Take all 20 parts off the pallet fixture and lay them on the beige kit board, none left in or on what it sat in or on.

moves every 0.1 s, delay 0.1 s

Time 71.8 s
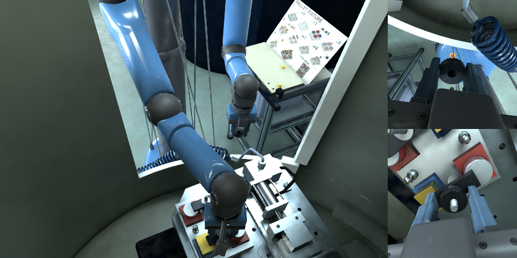C551 R518697323500600500599500489047e479652391 L541720423500600496400500496036e539685502

R500500500500554500500
R500500500500554500500
R499499500500554500500
R500499500500554500500
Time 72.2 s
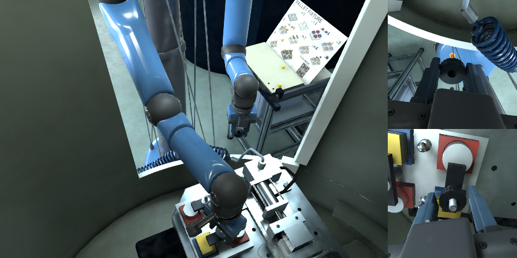C551 R518697323500600500559500419047e479652391 L541720423500600496400500496036e539685502

R500500501500554500500
R500500501500554500500
R500500500500554500500
R500499500500553500500
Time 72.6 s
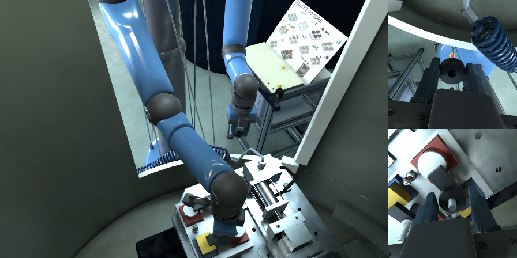C551 R518697323500600500480500402047e479652392 L541720423500600496400500496036e539685502

R500499500500554500500
R500500500500554500500
R500500500500554500500
R500499501500554500500
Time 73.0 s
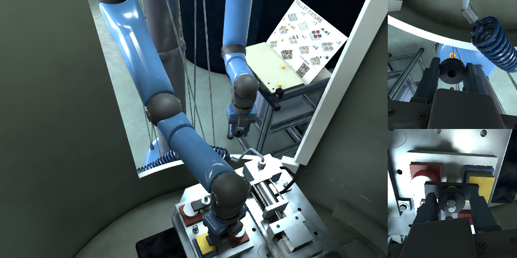C551 R518697323500600500414500449047e479652391 L541720423500600496400500496036e539685502

R500499501500553500500
R499500500500553500500
R499500500500554500500
R500500500500554499500
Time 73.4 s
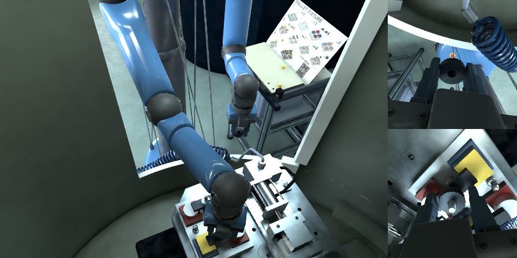C551 R518697323500600500404500529047e479652391 L541720423500600496400500496036e539685502

R500499500500554499500
R500499500500554500500
R500500500500554500500
R500500501500554500500
